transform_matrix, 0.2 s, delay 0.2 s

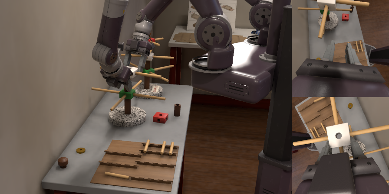R 504 42 278, -11 49 -87, 97 22 1, 57. L 397 211 282, 24 -65 -72, -97 -23 -11, 34. Base. Camera -474 1156 763, 58 -72 -38, -77 -63 1
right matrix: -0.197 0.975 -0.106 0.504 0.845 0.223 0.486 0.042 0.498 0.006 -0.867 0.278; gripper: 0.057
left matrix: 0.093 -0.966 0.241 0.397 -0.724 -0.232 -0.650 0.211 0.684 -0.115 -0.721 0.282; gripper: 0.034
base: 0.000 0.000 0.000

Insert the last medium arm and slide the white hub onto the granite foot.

right matrix: 0.180 0.977 0.117 0.560 0.849 -0.214 0.482 -0.021 0.496 0.012 -0.868 0.354; gripper: 0.047
left matrix: 0.090 -0.973 0.210 0.384 -0.730 -0.208 -0.650 0.215 0.677 -0.095 -0.730 0.272
